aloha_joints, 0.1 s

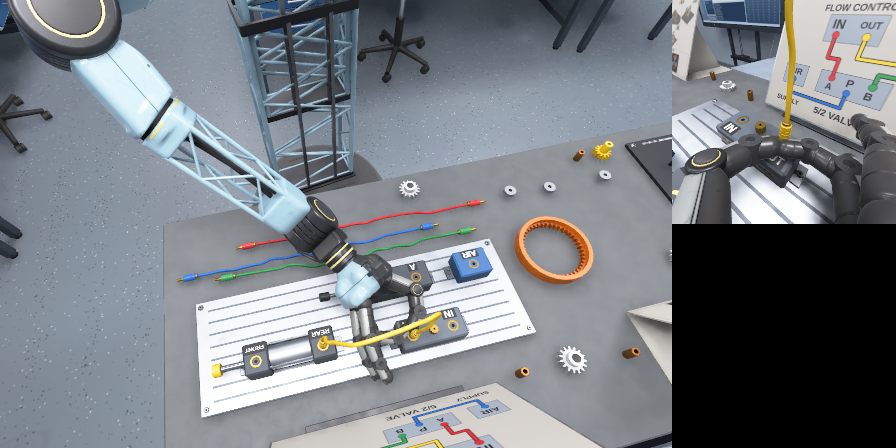R joints 61 95 41 104 -58 -36 53, 779 -83 60, 86 39 -34, 41 -91 0, 0, tips 0 -15 158, 30 95 176, 0 3 155, -30 94 176. Torso joints 774. Base. Camera 906 -273 781, -48 18 -86, 37 93 -2
[1.064, 1.651, 0.717, 1.811, -1.010, -0.620, 0.924, 0.00, 0.000, -0.015, 0.158, 0.030, 0.095, 0.176, 0.000, 0.003, 0.155, -0.030, 0.094, 0.176, 0.774, 0.000, 0.000, 0.000]

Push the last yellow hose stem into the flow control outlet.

[1.060, 1.664, 0.714, 1.790, -1.019, -0.614, 0.932, 0.00, 0.000, 0.006, 0.144, 0.030, 0.095, 0.176, 0.000, -0.019, 0.140, -0.030, 0.094, 0.176, 0.773, 0.000, 0.000, 0.000]
